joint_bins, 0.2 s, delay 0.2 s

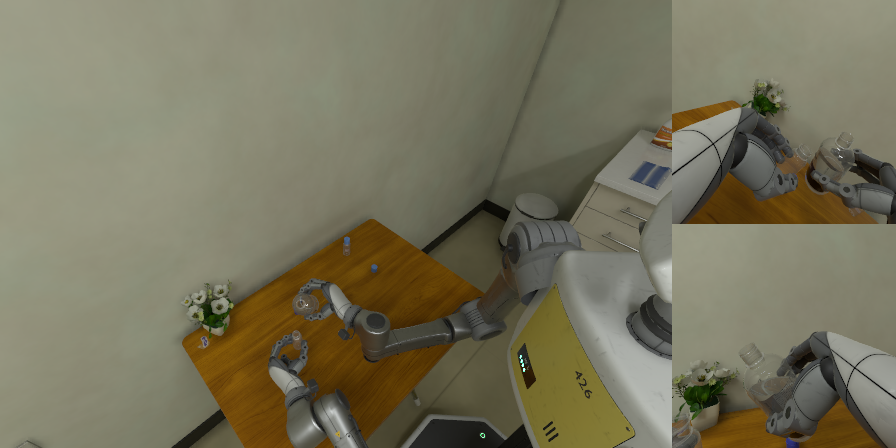R joints -6 13 -17 103 -70 -56 123, 579 -341 161, 83 -14 -54, 21 -82 53, 54, tips 11 7 134, 25 77 135, 6 79 135, -11 77 132. L joints 29 5 -48 82 55 -20 51, 593 -222 139, -21 -94 -25, -98 22 0, 22, tips 15 -29 134, 26 -67 135, 7 -67 135, -12 -47 60. Torso joints 749. Camera 456 247 1017, 4 -74 -67, -100 -5 0

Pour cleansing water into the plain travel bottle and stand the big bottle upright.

129 129 125 126 117 124 119 98 128 128 128 128 128 128 128 128 128 128 128 128 128 128 129 129 126 127 129 19 128 128 128 128 128 128 128 128 128 128 128 128 128
